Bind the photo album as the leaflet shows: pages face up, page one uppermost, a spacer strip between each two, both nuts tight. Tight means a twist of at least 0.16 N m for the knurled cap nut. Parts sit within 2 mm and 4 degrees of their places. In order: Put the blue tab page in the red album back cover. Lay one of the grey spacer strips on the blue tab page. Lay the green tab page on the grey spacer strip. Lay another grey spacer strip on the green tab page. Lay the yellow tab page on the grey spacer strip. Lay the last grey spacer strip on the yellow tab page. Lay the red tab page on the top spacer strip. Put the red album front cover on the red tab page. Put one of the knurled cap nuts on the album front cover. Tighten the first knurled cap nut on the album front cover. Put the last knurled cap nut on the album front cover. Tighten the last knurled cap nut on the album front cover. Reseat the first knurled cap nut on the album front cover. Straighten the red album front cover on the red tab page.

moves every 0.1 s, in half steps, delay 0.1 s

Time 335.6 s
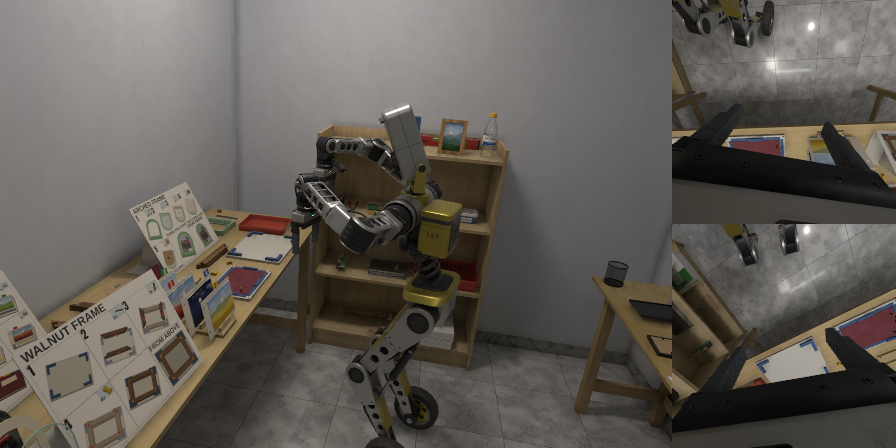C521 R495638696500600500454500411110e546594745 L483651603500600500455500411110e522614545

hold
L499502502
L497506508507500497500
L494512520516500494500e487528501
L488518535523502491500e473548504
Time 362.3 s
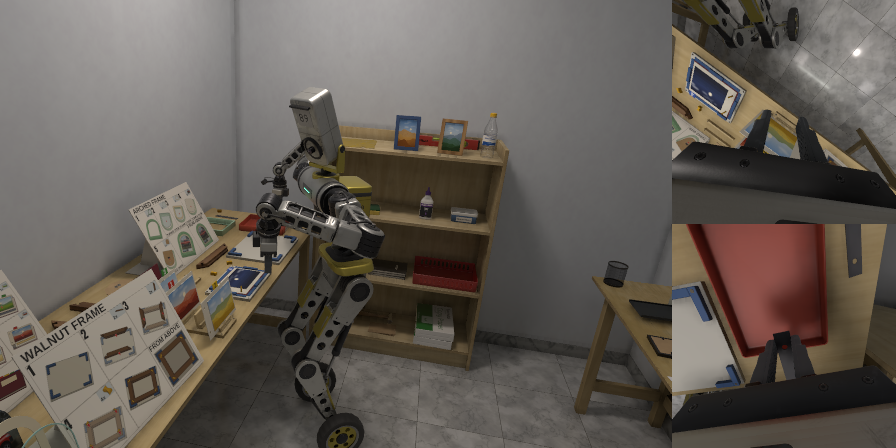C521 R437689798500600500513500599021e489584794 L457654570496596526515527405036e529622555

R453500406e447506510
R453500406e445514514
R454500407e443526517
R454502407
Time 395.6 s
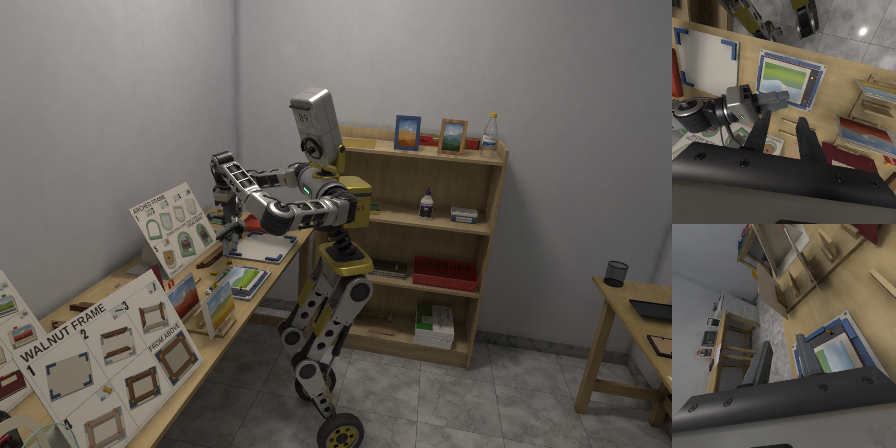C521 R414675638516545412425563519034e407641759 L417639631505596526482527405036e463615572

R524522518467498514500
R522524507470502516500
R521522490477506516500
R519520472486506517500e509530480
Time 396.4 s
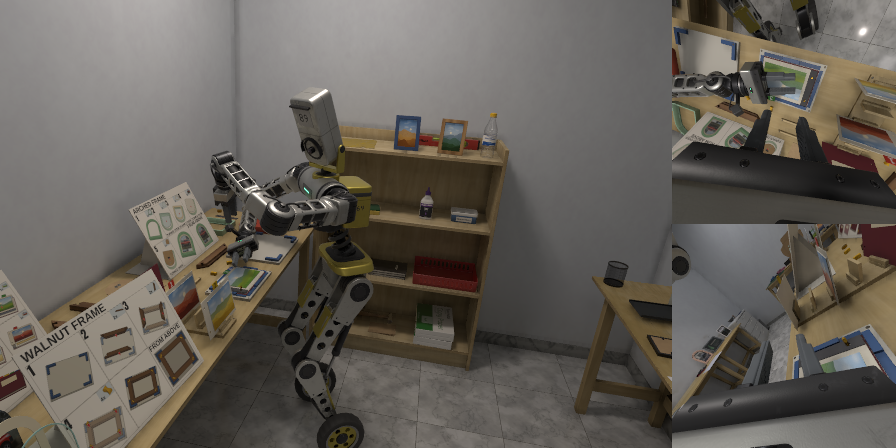C521 R423683633506515401411545501034e414658758 L417639631505596526482527405036e463615572

R509512422512514522500
R511512409514516526500
R509514400513514523500
R499516401509510516500
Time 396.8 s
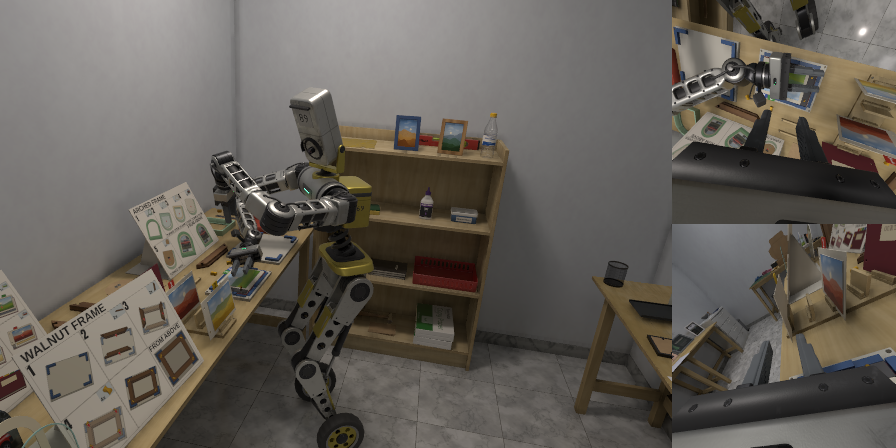C521 R425686616493522403405528514034e403645730 L417639631505596526482527405036e463615572

R490514407
R487506419
R489500435
R491498456
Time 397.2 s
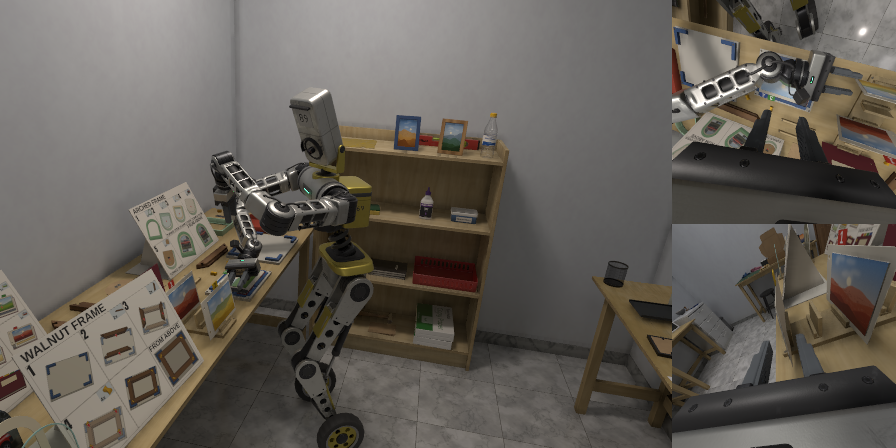C521 R424689595487525404404520519034e407644709 L417639631505596526482527405036e463615573

R495500475
hold
hold
hold
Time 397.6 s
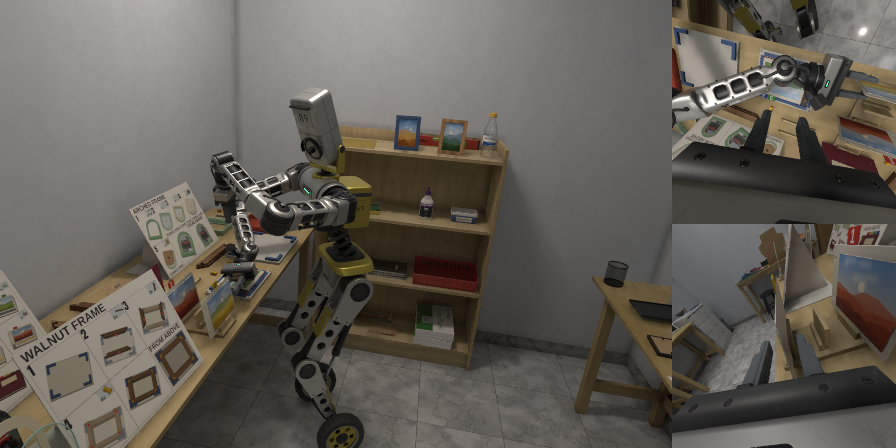C521 R423688588487525404404521519034e409645704 L417639631505596526482527405036e463615572

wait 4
R500500500500500500466
hold
hold
hold
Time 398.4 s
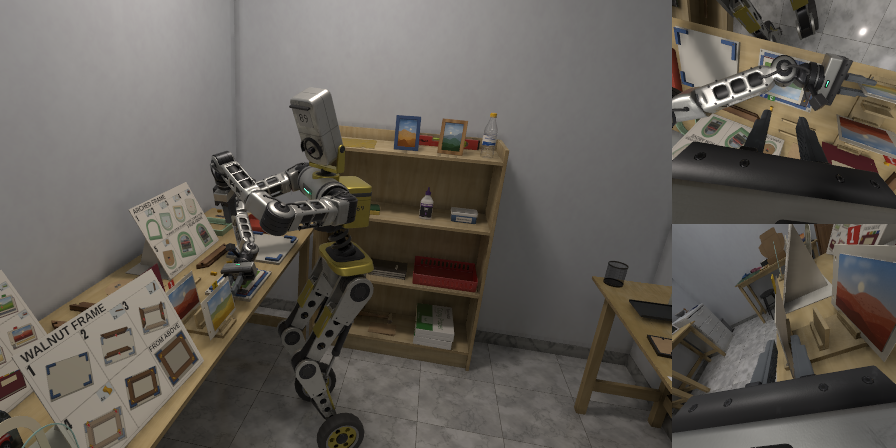C521 R423688589487525404404521519020e409645704 L417639631505596526482527405036e463615572

R500494500
R497480505
R498470518499500497500
R500470543498500489500
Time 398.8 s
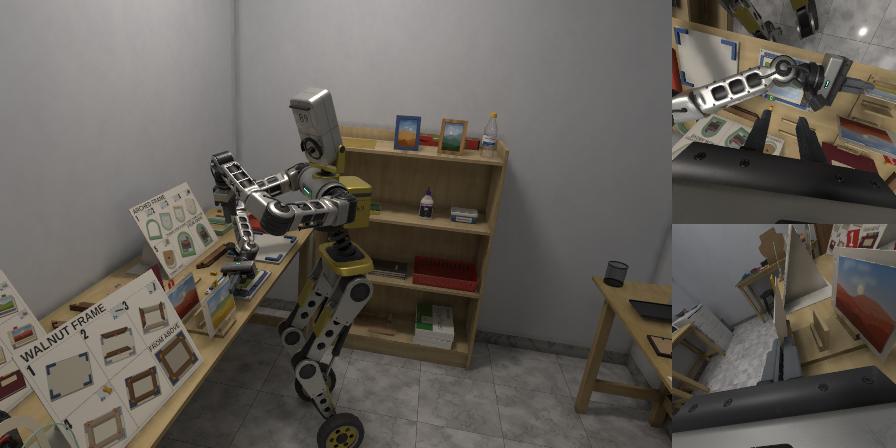C521 R423687589487525404404521519003e409643704 L417639631505596526482527405036e463615572

R505476571496500481500e475488565
R510484589495500475500
R515492599493500471500
R516494602492500468500
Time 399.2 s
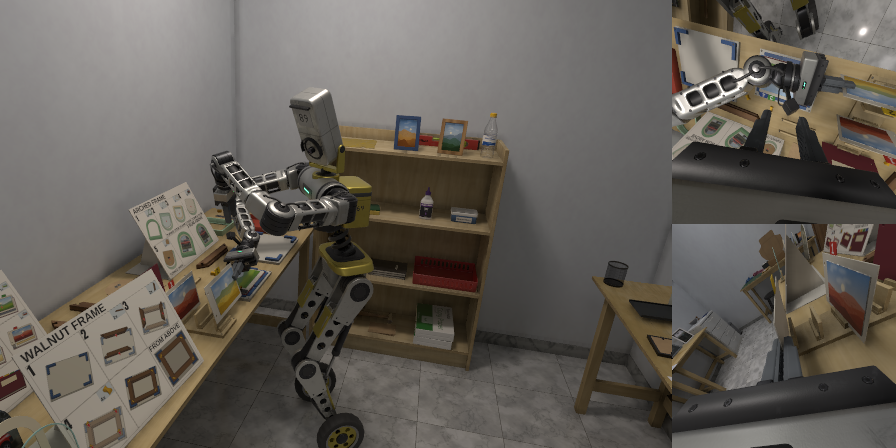C521 R424681603490525404408534519003e404640718 L417639631505596526482527405036e463615572

R516494602494500469500
R514496598494500469500
R511498592494500469500
R507500579495500468500
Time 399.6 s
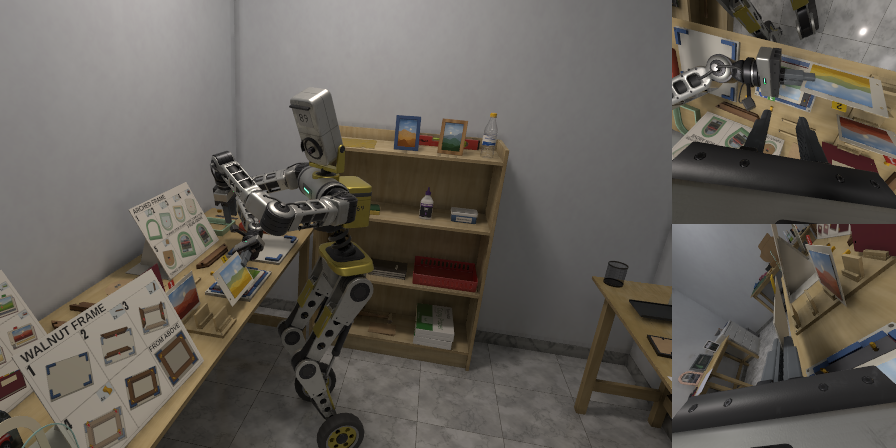C521 R427680626495522403418555517003e405646743 L417639631505596526482527405036e463615572

R501504566496502466500
R495510554499502466500
R490512547500502464500
R489512541500504464500
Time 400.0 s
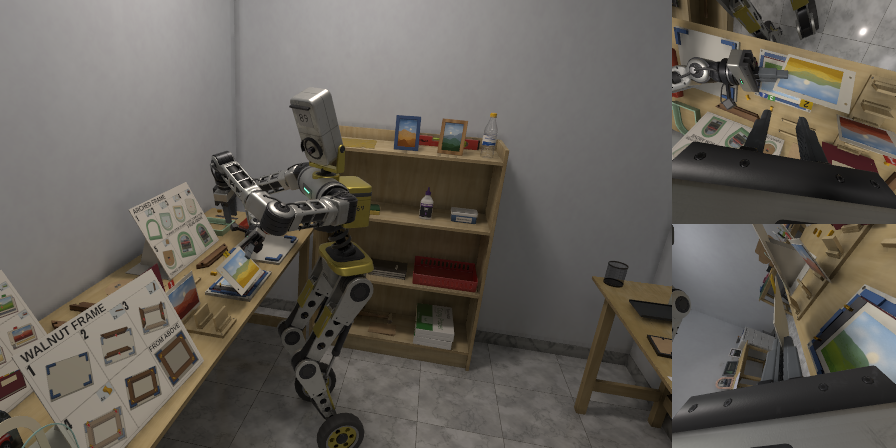C521 R428681640499521402433572516003e413650763 L417639631505596526482527405036e463615572

R488512540500504464500
R487512537500504464500
R487512537502504465500
R489512538502504465500
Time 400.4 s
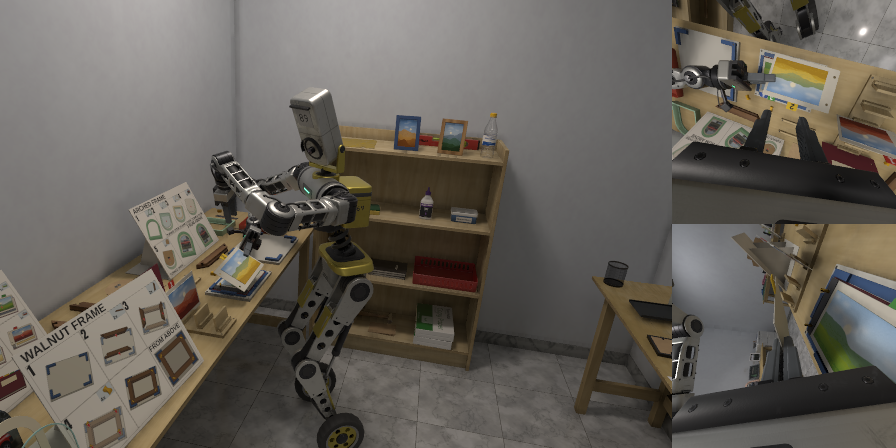C521 R425683650502521402459590518003e421654774 L417639631505596526482527405036e463615572

R489512538500504464500
R487512537500504464500
R488512535501504467500
R489514534501504469500
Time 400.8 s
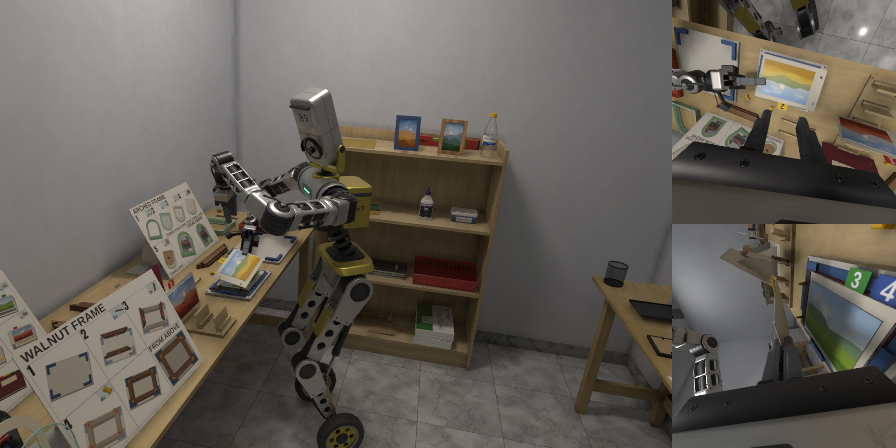C521 R422686659505521402486597520003e429655781 L417639631505596526482527405036e463615572

R492516526500502476500
R494518513499500487500
R498516503
R500510500
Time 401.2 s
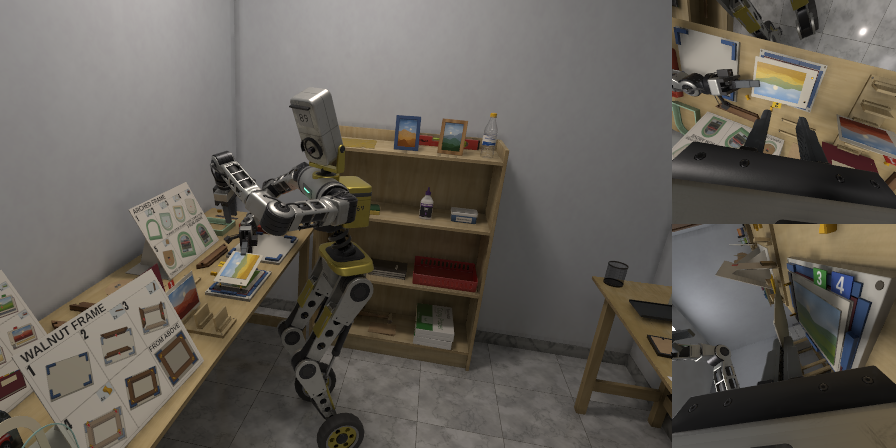C521 R420690664508520402504598520003e433655785 L417639631505596526482527405036e463615572

hold
hold
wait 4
R500502500500502500500
R502508501
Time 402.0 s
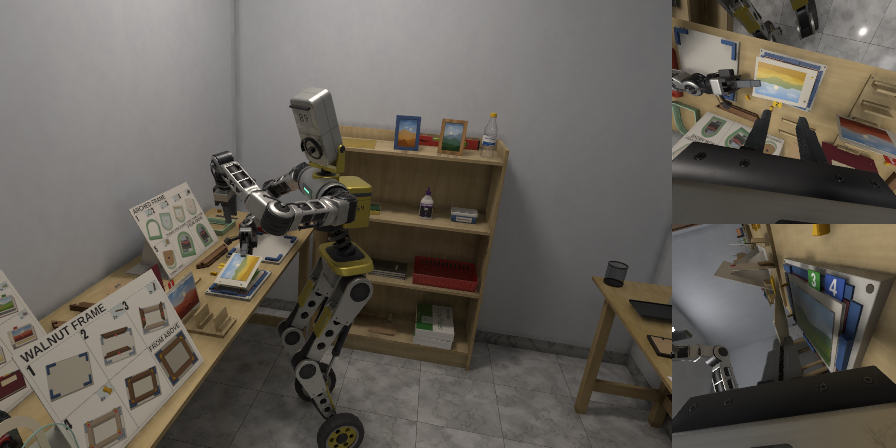C521 R420691664507520402504598520003e433656784 L417639631505596526482527405036e463615572

R502514501500502500500
R500518500
R500518500
R500514500
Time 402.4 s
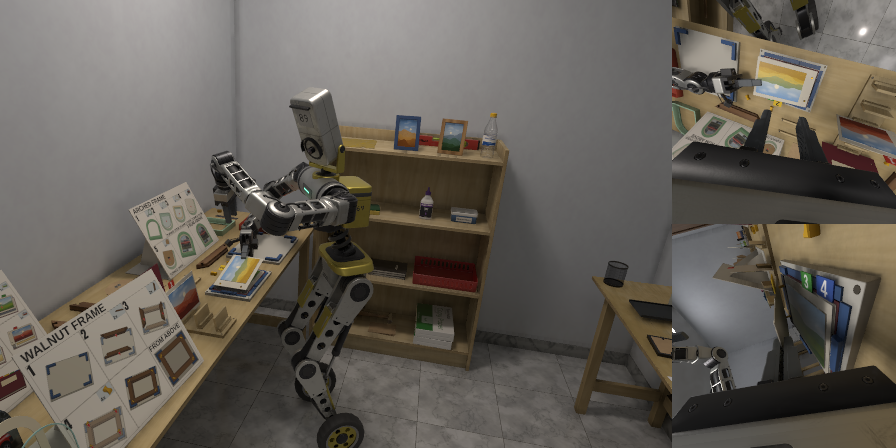C521 R420694665506520402504598520003e434658784 L417639631505596526482527405036e463615572

R500508500
hold
hold
hold
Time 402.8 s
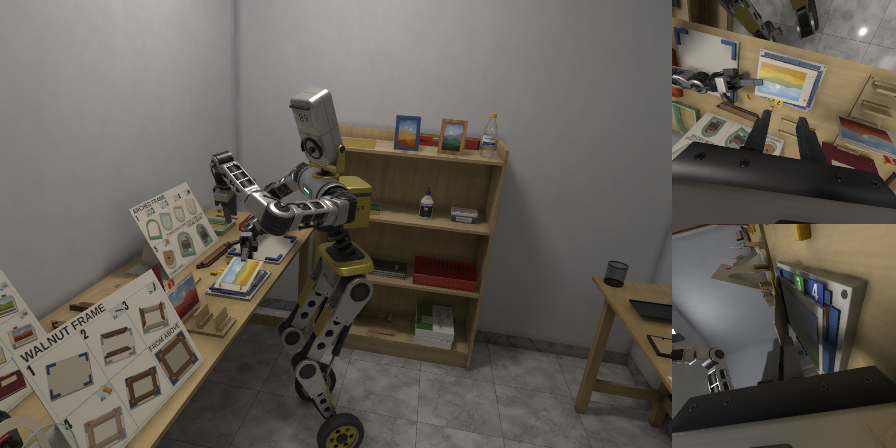C521 R420696665506520402504598520003e435659784 L417639631505596526482527405036e463615572

hold
hold
hold
R500500500500500500521
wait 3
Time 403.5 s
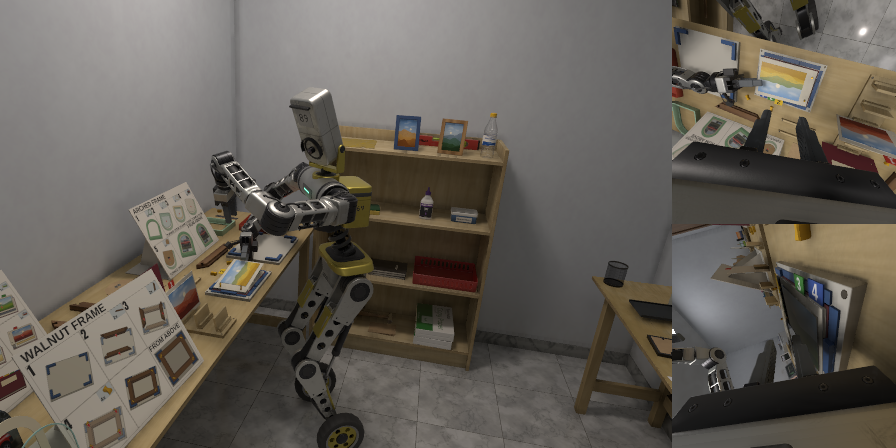C521 R420696665506520402504598520024e435659784 L417639631505596526482527405036e463615572

R500502500503500499500
R500502500507500497500
R501504503514500497500
R503510507522498496500
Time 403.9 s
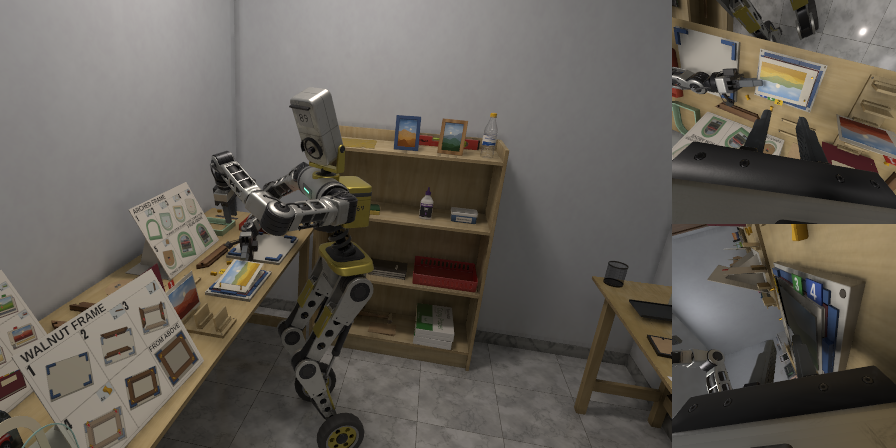C521 R421696665506524403505597524024e434658783 L417639631505596526482527405036e463615572

R502512511523498494500
R500512514522500496500
R502510518516500498500
R503508521
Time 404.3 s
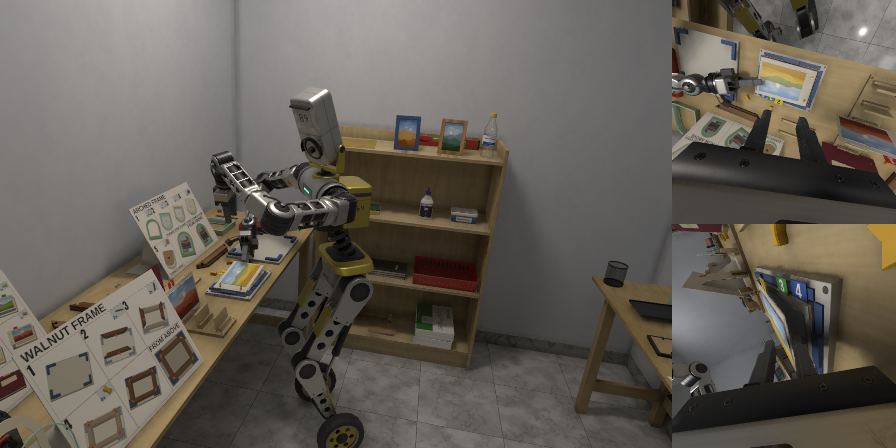C521 R421699667508539408508591540024e425647782 L417639631505596526482527405036e463615572

R505504521503498499500
R505498521
R504484522
R505466525
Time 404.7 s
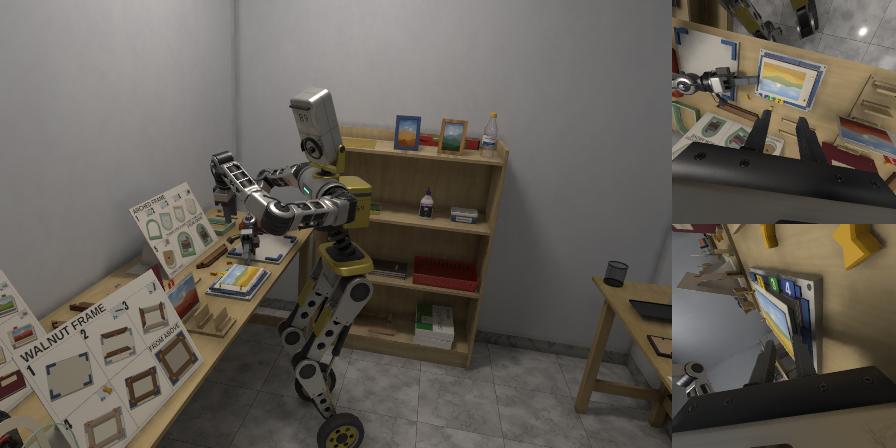C521 R422699672509541409508591542024e426643785 L417639631505596526482527405036e463615572

R504464519
R502482508
hold
hold
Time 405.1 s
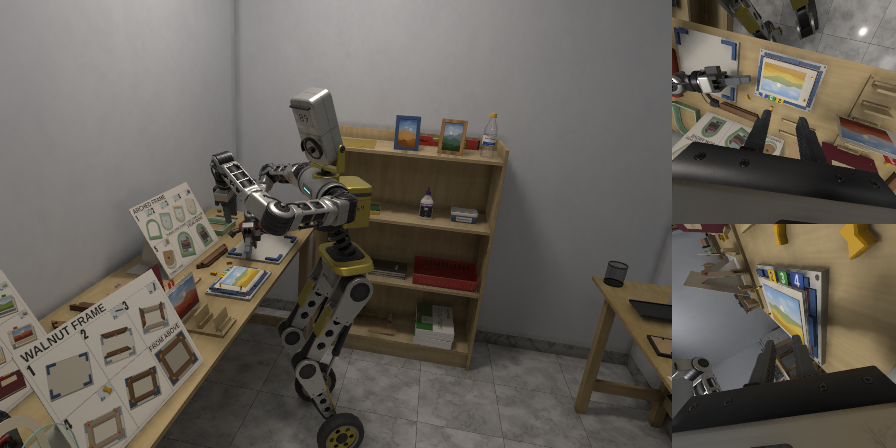C521 R422693675508541409508591542024e428638789 L417639631505596526482527405036e463615572

R497492512506502499512 L508502488500498500500
R491482528513502499500 L518506473500496500500
R487474542519504501500e516442523 L528510458500494500500
R484472552522504500500e537454535 L536514447500492500500
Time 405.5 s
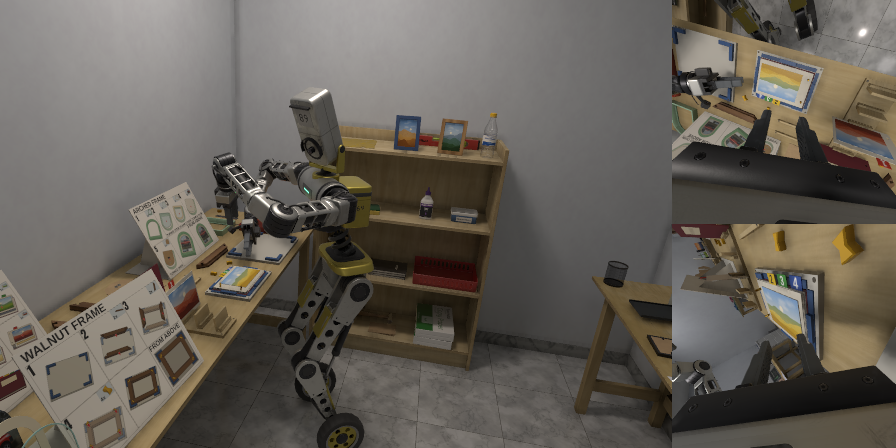C521 R421691678508545411508589546036e429633790 L419640628504596526483527405036e466616570

R480478566523504498500e557474541 L542516437500490500500
R475490584523504498500e569484541 L550518425500488500500
R469498597520504499500e574488537 L554520416498486499500
R466500600520502499500e571492531 L555520414498486499500
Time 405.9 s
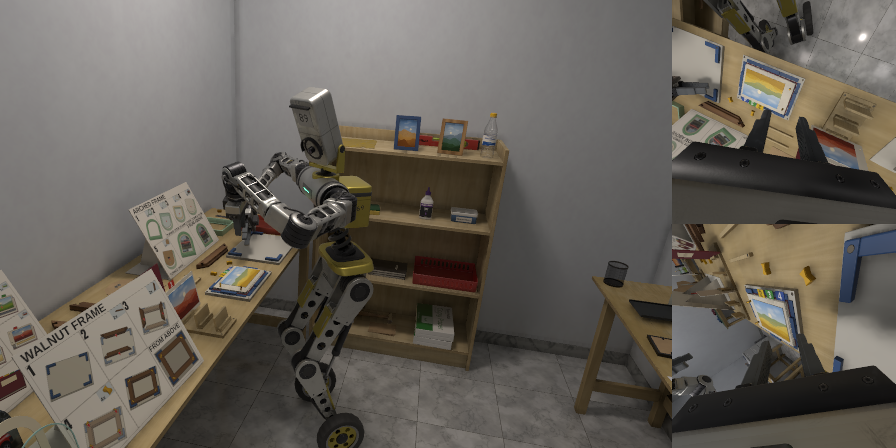C521 R417687693505560420510579560036e440626798 L428644614502596527490527404036e480620561

R467504603520502499500 L557520415501486498500
R467504603517502500500 L557520415501486498500
R469504604517502500500 L555522414498486499500
R466504605520502499500 L555520414498488499500
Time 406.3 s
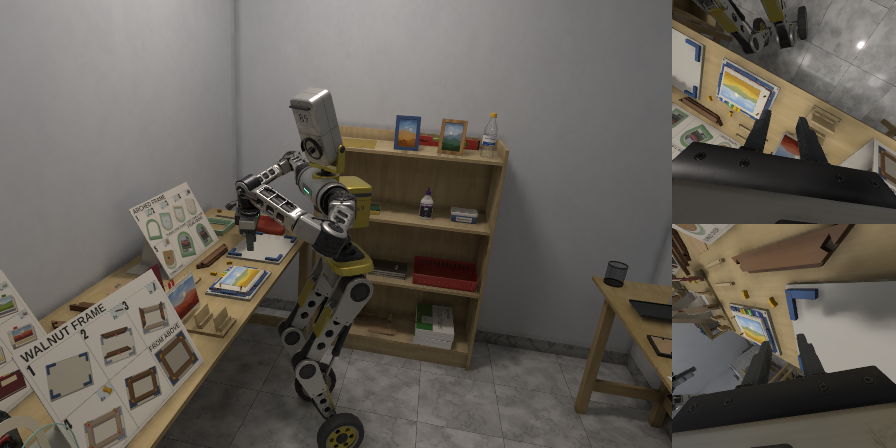C521 R409687719503572430512569571036e455624804 L442649593499596527503527404036e502623554

R466504605520504499500 L554520416500488500500
R467504603519504501500 L552520419500486500500
R467504603517502500500e518508502 L545516434498488499500e543496505
R466504605518502498500e509510501 L531510454498492499500e542492506
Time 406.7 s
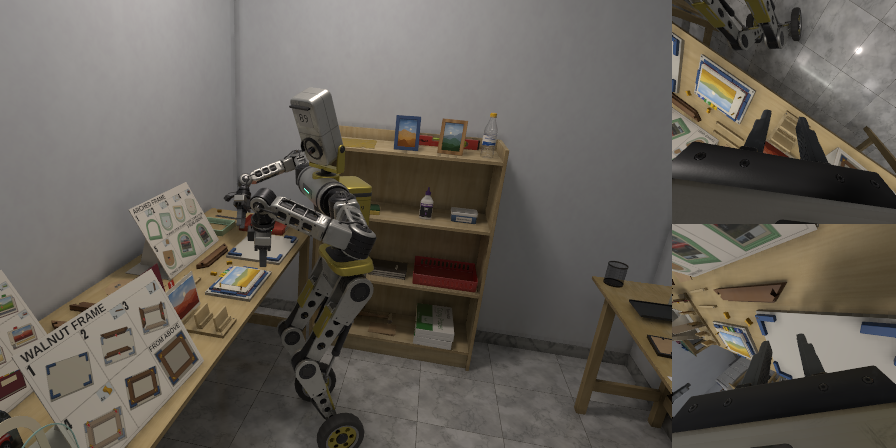C521 R403688739502580440515559579036e462623806 L453653576497596527511527404036e523623554

R466502605520502499500 L516508472
R469502604519502501500
R469504604519502501500 L501502498
R466504605520502499500
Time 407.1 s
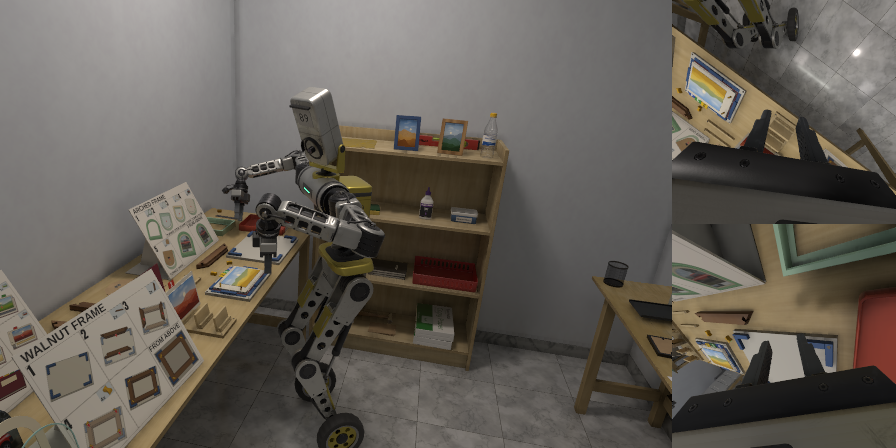C521 R396688763501588452517548586036e463624806 L457654569496596526515527405036e529622555

R467502603520504499500
R465502602519504501500
R467502603519502501500
R466502605519502501500
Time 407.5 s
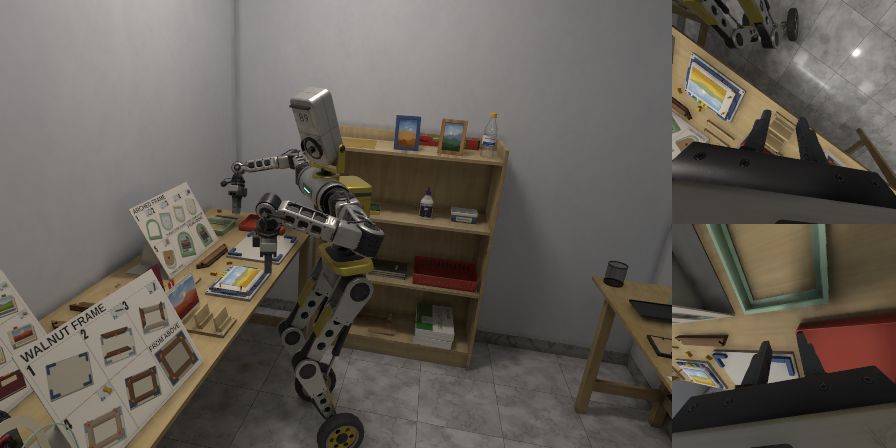C521 R387689789500594466520533592036e459623805 L457654569496596526515526405036e529622555

R467504603520502499500
R467506603522502500500
R467512599523504501500
R471526589529504500500
